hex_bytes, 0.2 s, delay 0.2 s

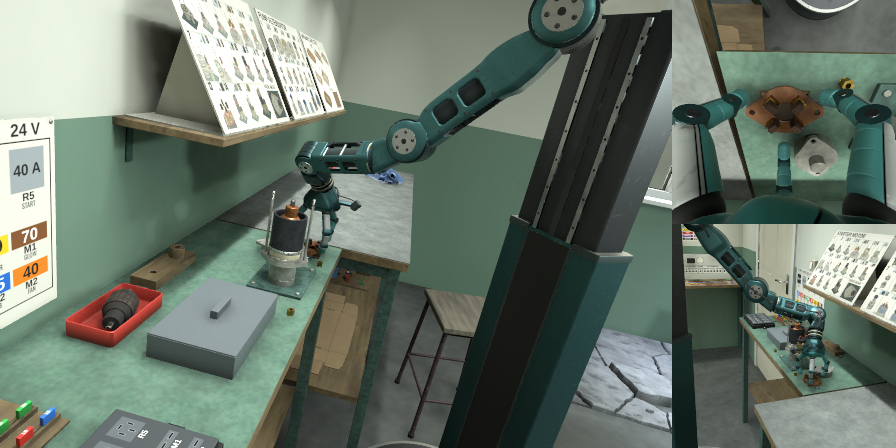R 19 424 1141, 0 100 0, -63 0 -78, 91, tips 0 -53 153, 47 27 153, -47 27 153. Base. Camera 462, 6 31 95, 98 -18 0

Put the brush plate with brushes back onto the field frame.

7FF80683780080080061F800800800800800800800800800800800800
